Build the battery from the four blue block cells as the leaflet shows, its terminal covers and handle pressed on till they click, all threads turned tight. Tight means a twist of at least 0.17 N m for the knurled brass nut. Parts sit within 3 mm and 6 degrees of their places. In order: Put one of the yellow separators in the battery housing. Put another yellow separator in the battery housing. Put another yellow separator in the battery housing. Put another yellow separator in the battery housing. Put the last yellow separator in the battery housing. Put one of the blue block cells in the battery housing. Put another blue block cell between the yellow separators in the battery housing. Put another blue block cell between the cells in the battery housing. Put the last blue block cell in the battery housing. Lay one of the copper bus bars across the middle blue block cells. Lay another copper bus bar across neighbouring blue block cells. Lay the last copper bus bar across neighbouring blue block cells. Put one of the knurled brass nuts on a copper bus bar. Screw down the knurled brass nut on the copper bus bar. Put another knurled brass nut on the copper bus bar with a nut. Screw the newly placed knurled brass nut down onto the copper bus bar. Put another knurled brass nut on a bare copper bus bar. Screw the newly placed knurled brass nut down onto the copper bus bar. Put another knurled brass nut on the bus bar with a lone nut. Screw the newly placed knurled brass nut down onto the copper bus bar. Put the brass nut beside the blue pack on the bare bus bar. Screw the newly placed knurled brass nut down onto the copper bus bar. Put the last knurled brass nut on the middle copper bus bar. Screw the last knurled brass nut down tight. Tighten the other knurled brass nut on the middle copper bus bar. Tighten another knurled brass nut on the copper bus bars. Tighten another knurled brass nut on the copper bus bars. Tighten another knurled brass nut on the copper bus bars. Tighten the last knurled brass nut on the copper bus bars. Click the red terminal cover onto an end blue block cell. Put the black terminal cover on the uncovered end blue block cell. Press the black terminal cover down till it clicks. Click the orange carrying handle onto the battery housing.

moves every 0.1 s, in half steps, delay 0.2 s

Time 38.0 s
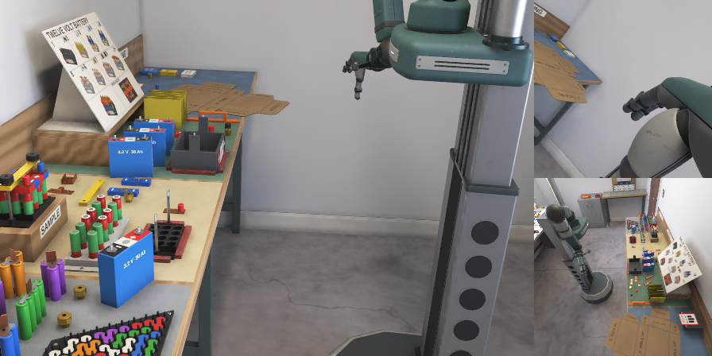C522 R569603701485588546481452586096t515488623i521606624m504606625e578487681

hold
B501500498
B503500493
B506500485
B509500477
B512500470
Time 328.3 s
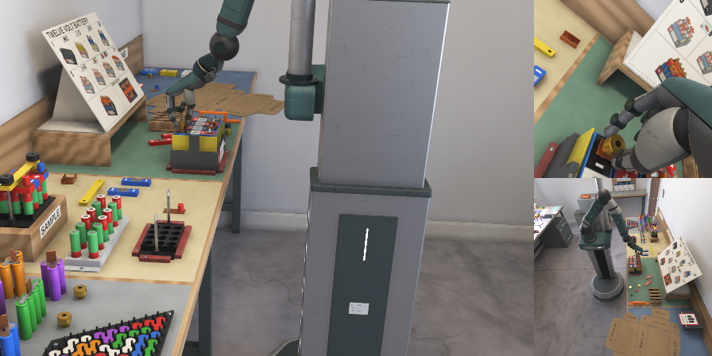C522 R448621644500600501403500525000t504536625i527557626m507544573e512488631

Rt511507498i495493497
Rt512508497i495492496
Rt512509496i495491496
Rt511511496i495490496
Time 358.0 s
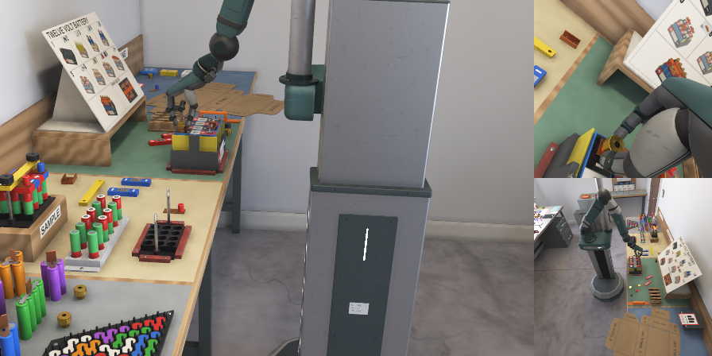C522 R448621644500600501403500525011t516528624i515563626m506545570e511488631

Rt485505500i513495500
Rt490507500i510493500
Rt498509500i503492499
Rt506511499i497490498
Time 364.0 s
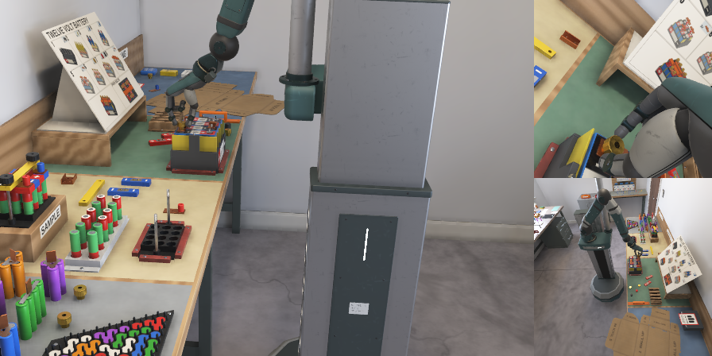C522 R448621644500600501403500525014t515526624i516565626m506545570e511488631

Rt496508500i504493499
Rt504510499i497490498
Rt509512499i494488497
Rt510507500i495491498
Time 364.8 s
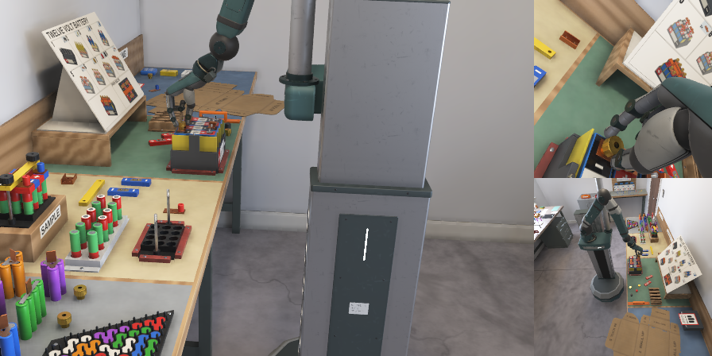C522 R448621644500600501403500525001t504535625i526556626m506545570e512488631

Rt511509497i494492496
Rt512510496i495491496
Ri496490496
Rt510512496
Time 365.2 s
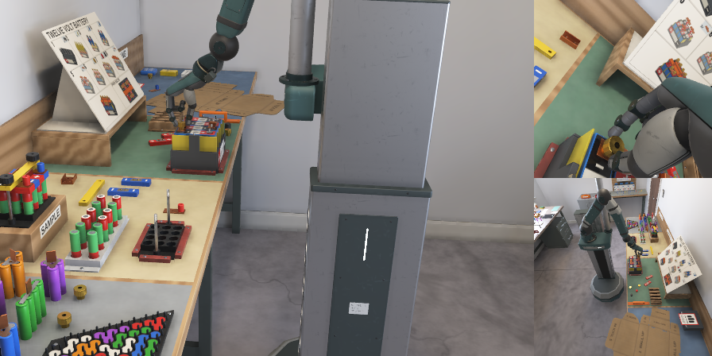C522 R448621644500600501403500525005t507532624i522559626m506545570e511488631

Rt505500500i498501500
Rt503497500i499503500
Rt501496500i499505500
Rt498497500i501503500
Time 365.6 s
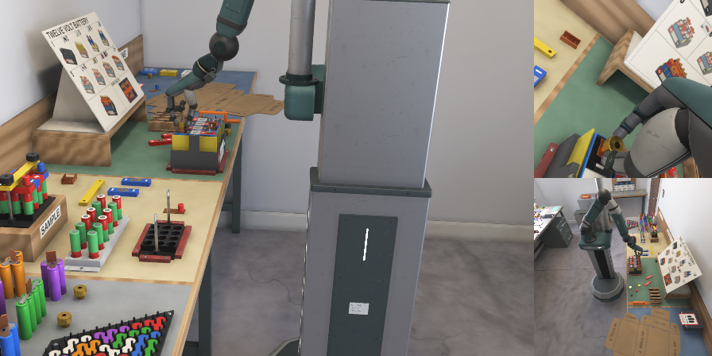C522 R448621644500600501403500525008t515530624i516561626m506545570e511488631

Rt492499500i507501500
Rt487503500i512497500
Rt486507500i512494500
Rt492508500i507493500
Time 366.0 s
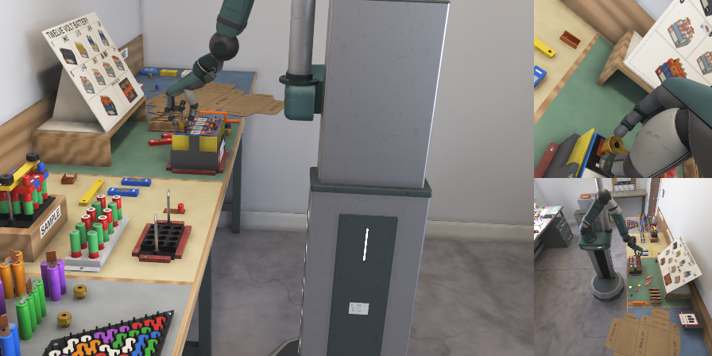C522 R448621644500600501403500525014t514526624i518565626m506545570e511488631

Rt501509499i500491498
Rt508511498i495488497
Rt509511498i494489496
Rt509507500i495492498
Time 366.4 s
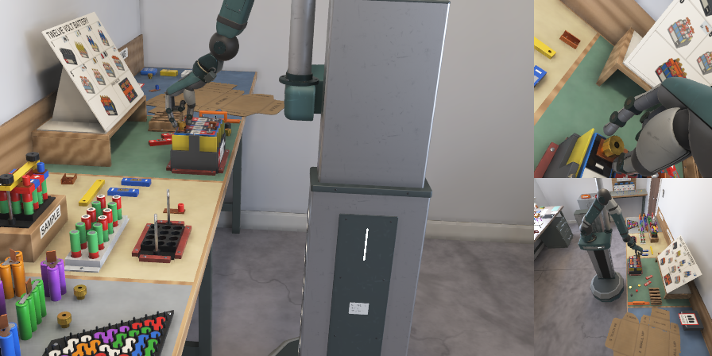C522 R448621644500600501403500525002t502534624i529557625m506545570e511488631

Rt509506499
Rt510507498i495493497
Rt511507497i494492496
Rt512508497i494492496
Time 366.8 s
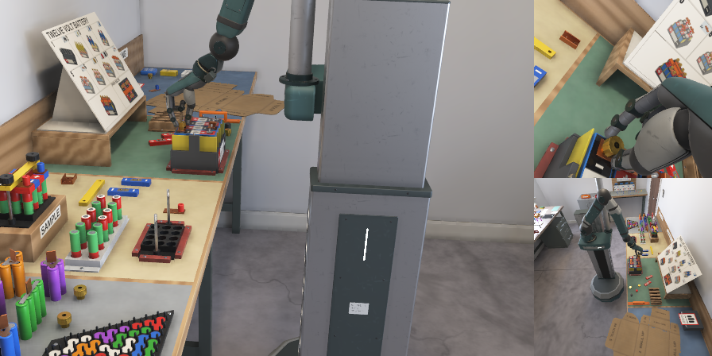C522 R448621644500600501403500525001t504535624i526556626m506545570e511488631

Rt512510497i495491496
Rt511511497i496490496
hold
Rt508513496
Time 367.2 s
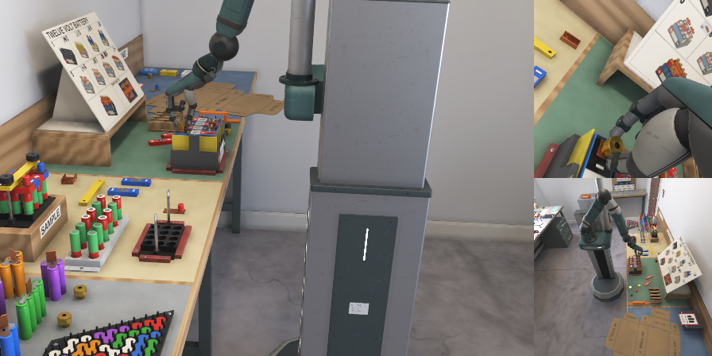C522 R448621644500600501403500525007t510531624i520560626m506545570e511488631

Rt503509497i500492497
Rt502501499i499500499
Rt502496500i499505500
Rt502496500
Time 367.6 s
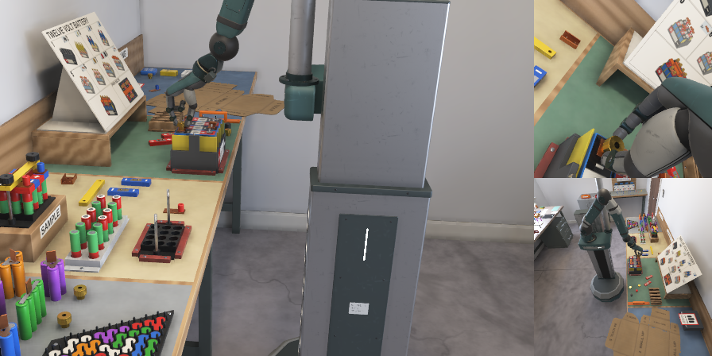C522 R448621644500600501403500525008t515530624i516561626m506545570e511488631

Rt501497500
Rt499498500
hold
Rt500501500
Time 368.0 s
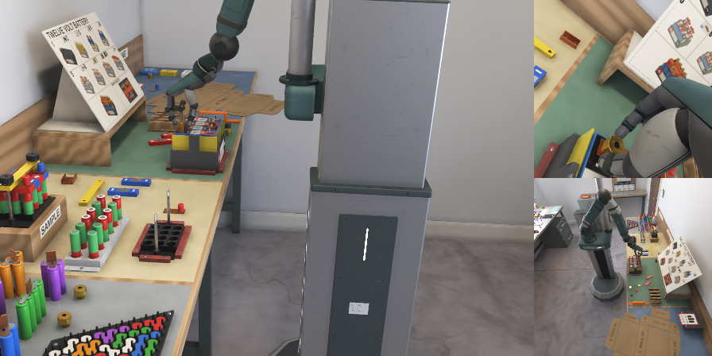C522 R448621644500600501403500525014t517526624i515565626m506545570e511488631

Rt500501500i500501500m500500501
Rt499501500m500499504
Ri500501500
R501492501t499496500i500505500m500499503
R500472503m500499501
R498462520500504500500
R492466553500510500500
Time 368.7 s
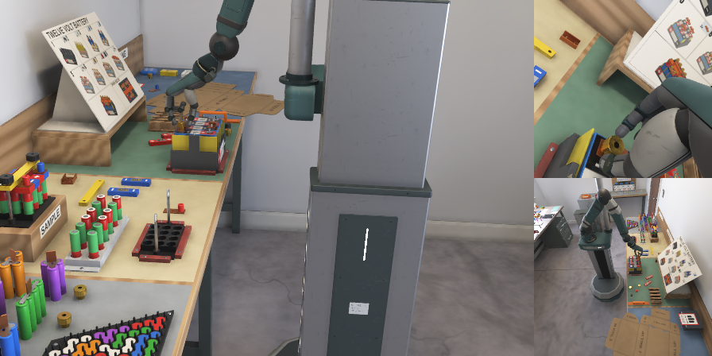C522 R448620644500600501403500525015t515526624i515567626m506544574e512487631

R489480585500518500500
R490492608500522500500
R496498622500524500500
R503498626500526500500
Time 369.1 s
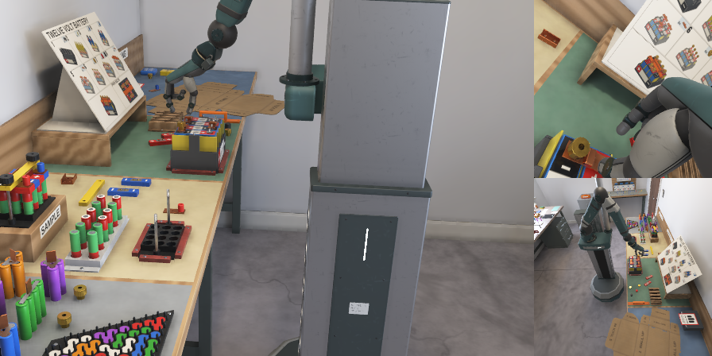C522 R446614654500600501405500532020t515523624i515571626m506543574e516485633

R510500627500526500500
R516504627501524501500
R520516622501522501500
R524534615501522501500
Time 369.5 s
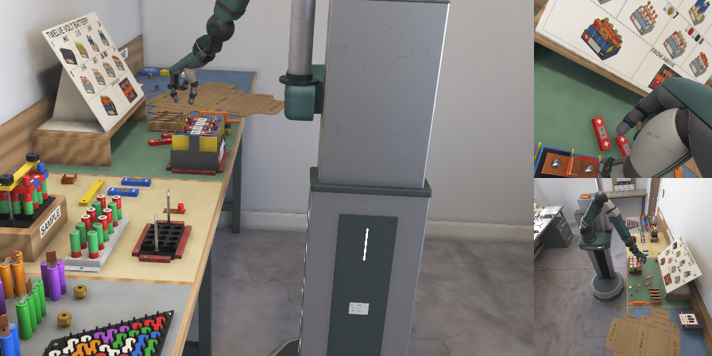C522 R446614679501600500412501548020t515523624i515571626m506543574e516488644

R526558604501520501500
R526582587501516501500
R525594567500512500500
R522592553500510500500
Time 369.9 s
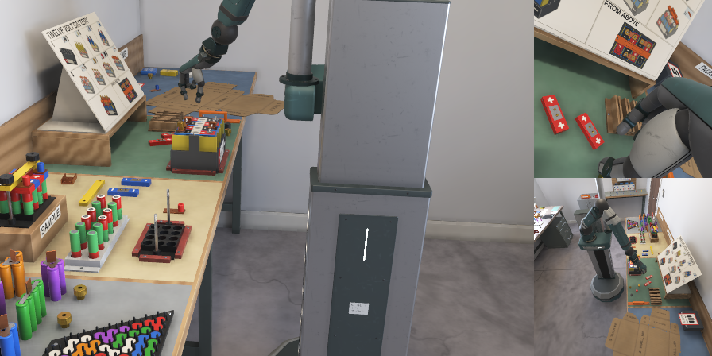C522 R450620702500600500421500562020t515523624i515571626m506543574e515496656

R517576540501508501500
R514558529
R509538519501502501500
R505518510500502500500
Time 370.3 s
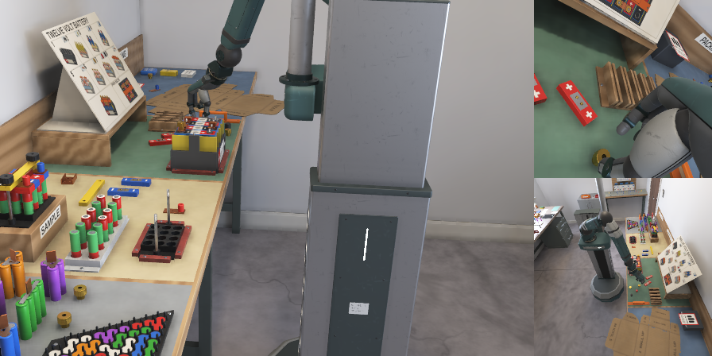C522 R453639714500600500426500568020t515523624i515571626m506543574e511510666

R503504503
hold
hold
hold
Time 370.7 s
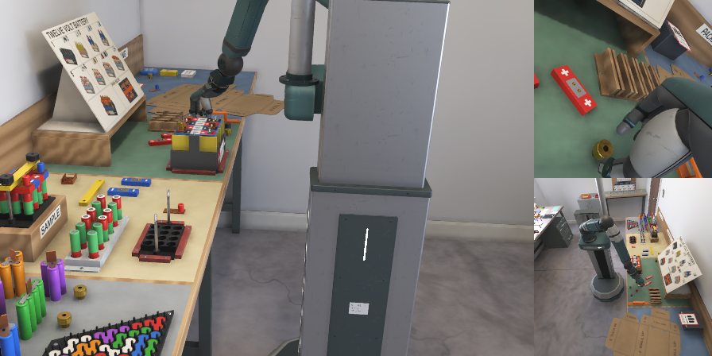C522 R455644716500600500427500569020t515523624i515571626m506543574e510515669

R500510497
R500522494500498500500
R500526494
R500522497
R500512500
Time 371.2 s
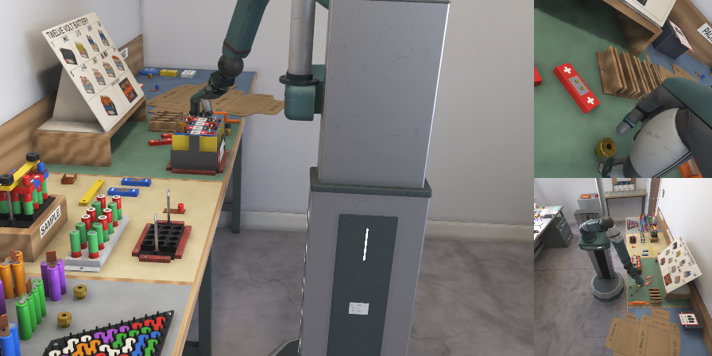C522 R455646716500600500427500568020t515523624i515571626m506543574e509516669

R501506499
hold
hold
Rt500505500i500494500
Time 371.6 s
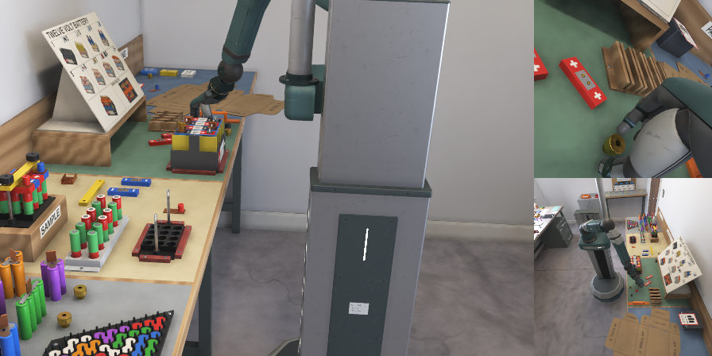C522 R455649716500600500427500568020t515523624i515571626m506543574e508519670

hold
Ri500494500
Rt500504500i500494500
Ri500494500
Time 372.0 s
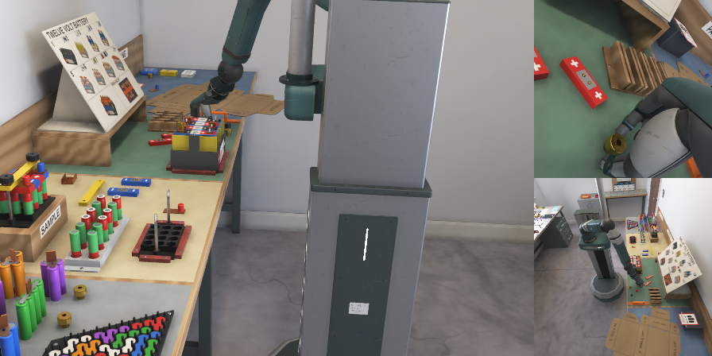C522 R455649715500600500427500568013t515527624i515566626m506543574e508519670

Rt500504500i501493499
Rt501502500i501496499
R500500500t501506498i501494497m500500498
Rt501511497i501490497m500500497
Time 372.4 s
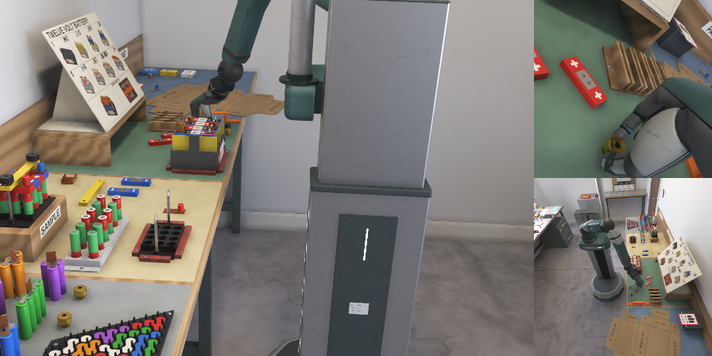C522 R455649715500600500427500568009t515528625i515561626m506543574e508519670

Rm500500497
Rm500500497
Rm500500497
Rm500500497
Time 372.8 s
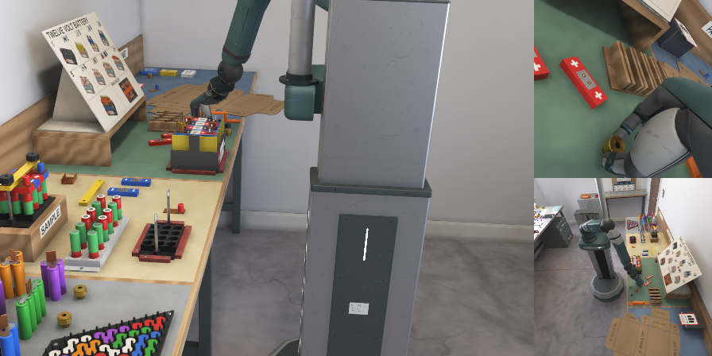C522 R455649715500600500427500568008t515529624i515560625m506544571e508519670

Rt502511497m500500497
hold
R500496500m500500497
R500478500
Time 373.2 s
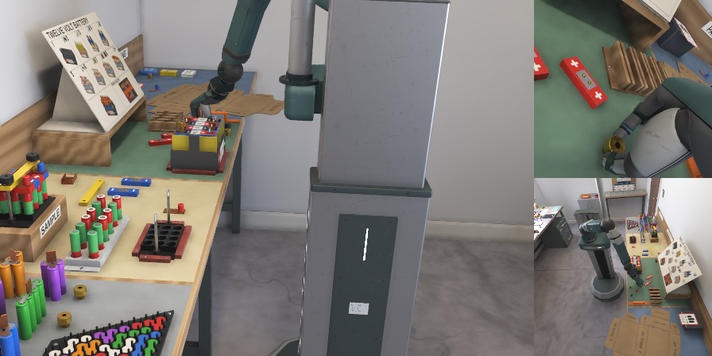C522 R454649715500600500427500568008t515529624i515560626m507544568e508519670

R500456497i502490497m500500497
R497432489500498500500
R494416480500496500500
R491402472500494500500t502510498m500501498
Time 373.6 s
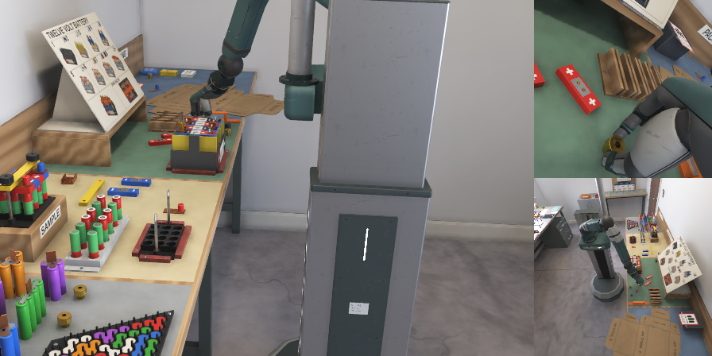C522 R454645715500600500427500568008t515530624i516561626m507544565e510515669

R489396465500494500500
R487390455500492500500
R485392443500490500500
R482408423499486499500
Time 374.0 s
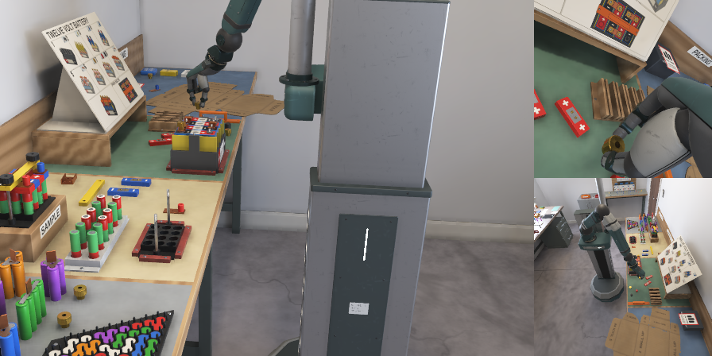C522 R452622709500600501424499565008t515530624i516561626m507545562e515500661

R478432400499482499500
R479462382499478499500
R483486375500476500500
R490506370500476500500
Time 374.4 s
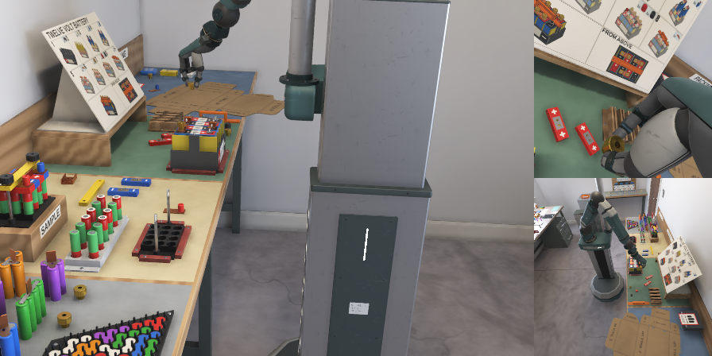C522 R449605692500600501417499556008t515530624i516561626m507545562e521486648

R494518371499476499500
R500534385499478499500
R502546404500482500500
R503548429499486501500
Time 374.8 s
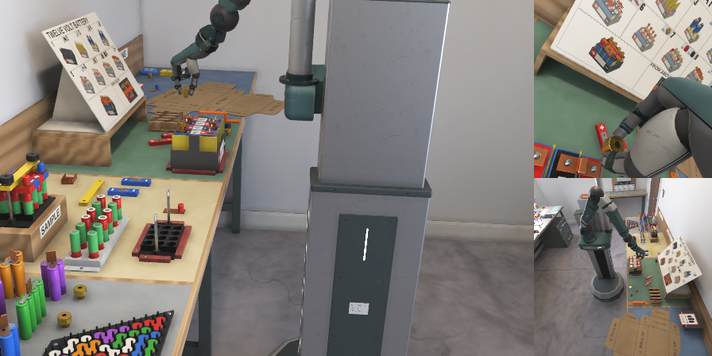C522 R448606666500600501409500541008t515530624i516561626m507545562e522482637

R504538449499492499500
R503520473499496499500
R502508489
Rt503510497i501490497
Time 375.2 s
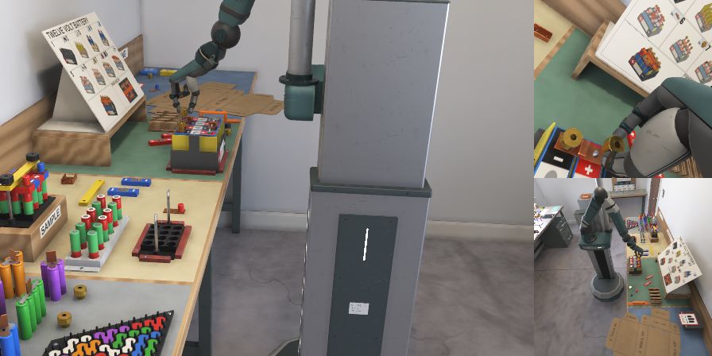C522 R449615653500600500405500533008t515530624i516561626m507545562e517485634

R499500499
hold
hold
hold
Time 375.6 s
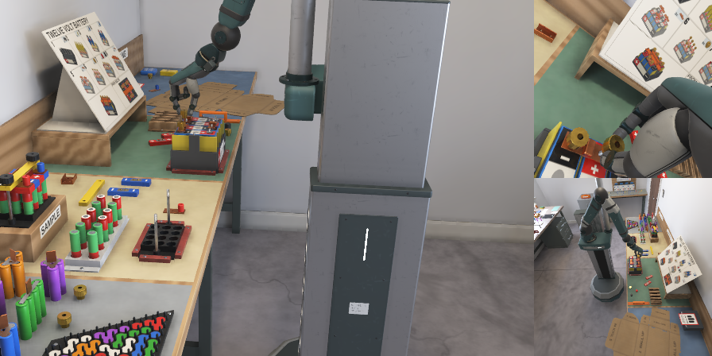C522 R449616653500600500405500532008t516530624i516561626m507545562e516485633

hold
R499498499
hold
hold
hold
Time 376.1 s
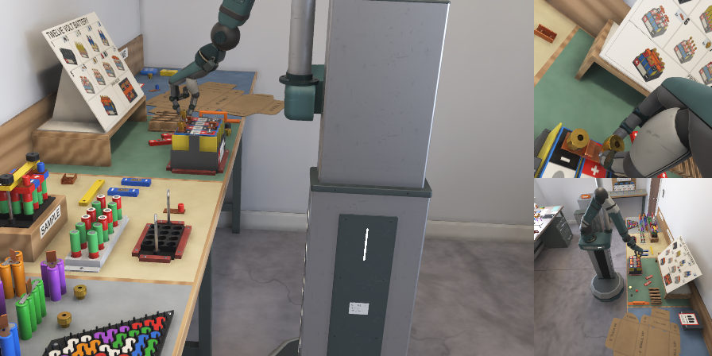C522 R448615653500600500405500532008t516530624i516561626m507545562e516485633

R500508503
R499518507501500501500
R499520507
R497516506
R500514503
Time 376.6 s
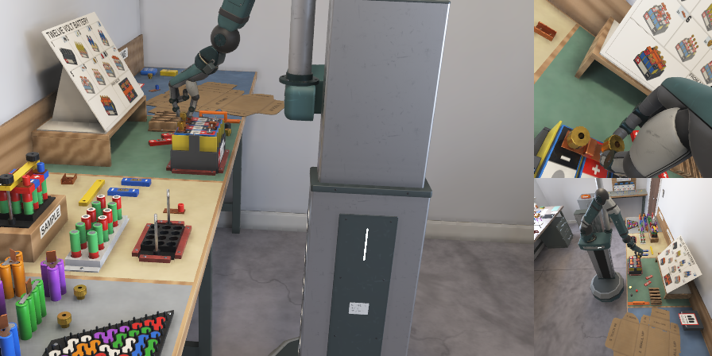C522 R448617653500600501405500532008t516530624i516561626m507545562e515486634

R501512501
hold
hold
Rt500510498
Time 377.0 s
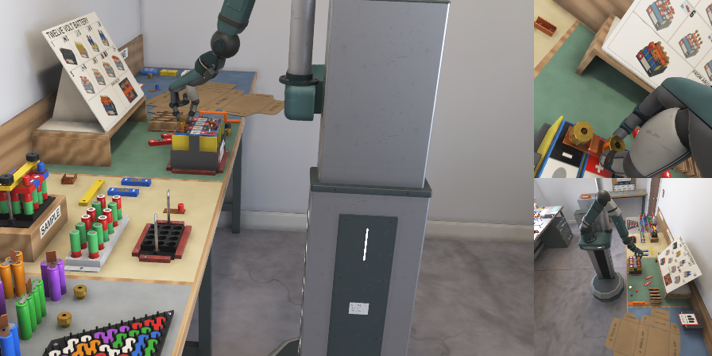C522 R448621654500600501405499532008t517530624i516560626m507545562e512488635

hold
Rm500500501
Rt500500499i500500499m500500502
Rt500495500i500505500
Rt497496500i503504500m500500503
Rt492499500i509501500
Rt487503500i512497500m500500502
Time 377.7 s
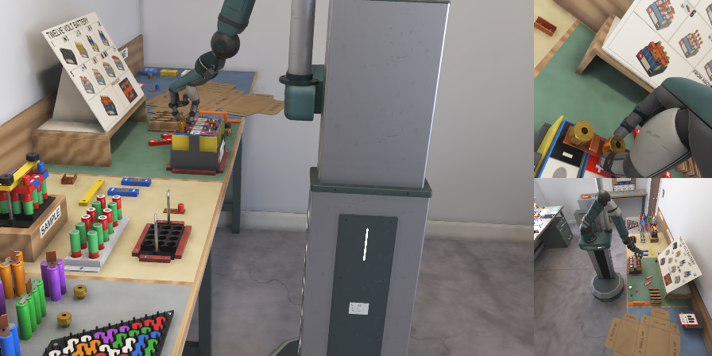C522 R448621654500600501405499532012t516527624i516563625m507545564e512488635

Rt488506500i511494500m500500502
Rt494507500i505493500
Rt503510499i499491498
Rt508512498i494488497
